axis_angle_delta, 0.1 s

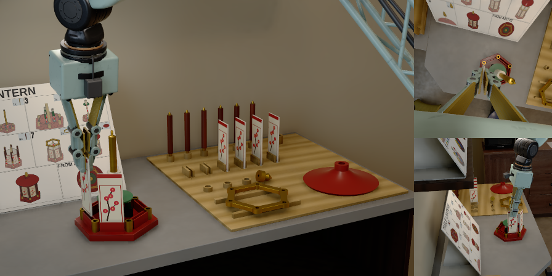R 776 489 171, 17 1 -99, 7 -100 0, 2. Camera -580 852 675, 86 -41 -31, -44 -90 0

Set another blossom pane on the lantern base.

position: 0.1 -0.3 -0.3; rotation: 0.23 0.97 -0.09 0.8; gripper: 0.0
